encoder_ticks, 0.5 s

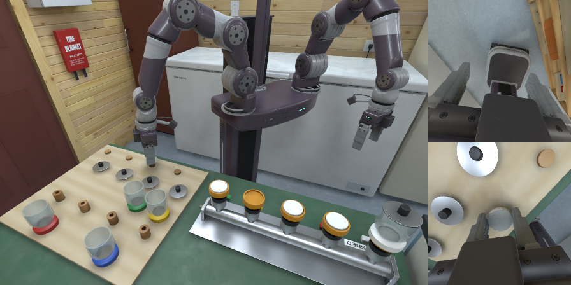R joints 98 16 38 102 0 19 0, 8 -542 51, -1 -9 -100, -99 14 0, 41. L joints -9 15 26 109 0 29 9, 391 133 95, 0 0 -100, 0 -100 0, 94. Torso joints 665. Base. Camera 695 -672 537, -72 42 -54, 51 86 -2
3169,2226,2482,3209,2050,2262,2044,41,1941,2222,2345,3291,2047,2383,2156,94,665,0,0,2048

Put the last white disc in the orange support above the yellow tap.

2958,2069,2442,3323,2040,2346,2063,31,1941,2221,2345,3292,2047,2383,2156,94,665,0,0,2048
